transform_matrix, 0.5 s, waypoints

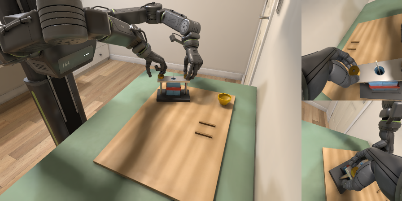R 424 140 904, 0 0 -100, 69 72 0, 39, tips 13 14 104, 20 64 105, 7 65 106, -9 34 55, -18 32 50. L 554 179 901, -17 -17 -97, -72 70 0, 19, tips 12 -24 104, 21 -56 105, 6 -56 105, -8 -36 47, -18 -35 43. Base. Camera 736 -518 1261, -38 73 -57, 90 44 -4
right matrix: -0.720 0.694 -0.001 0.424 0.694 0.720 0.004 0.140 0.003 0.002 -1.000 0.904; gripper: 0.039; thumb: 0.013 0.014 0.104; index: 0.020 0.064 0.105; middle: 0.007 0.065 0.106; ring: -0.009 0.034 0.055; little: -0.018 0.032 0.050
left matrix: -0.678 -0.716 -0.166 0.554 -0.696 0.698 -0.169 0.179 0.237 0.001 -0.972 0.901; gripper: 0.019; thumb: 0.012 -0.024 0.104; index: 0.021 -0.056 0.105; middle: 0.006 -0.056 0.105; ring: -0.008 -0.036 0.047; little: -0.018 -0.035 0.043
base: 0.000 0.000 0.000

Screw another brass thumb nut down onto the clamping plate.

right matrix: -0.716 0.698 0.000 0.449 0.698 0.716 0.005 0.134 0.003 0.003 -1.000 0.903; thumb: 0.013 0.013 0.104; index: 0.020 0.065 0.105; middle: 0.006 0.066 0.105; little: -0.018 0.032 0.049
left matrix: -0.677 -0.715 -0.172 0.554 -0.696 0.699 -0.167 0.180 0.239 0.007 -0.971 0.897; gripper: 0.004; thumb: 0.016 -0.050 0.094; index: 0.018 -0.040 0.099; middle: 0.005 -0.044 0.100; ring: -0.008 -0.035 0.047; little: -0.018 -0.034 0.043
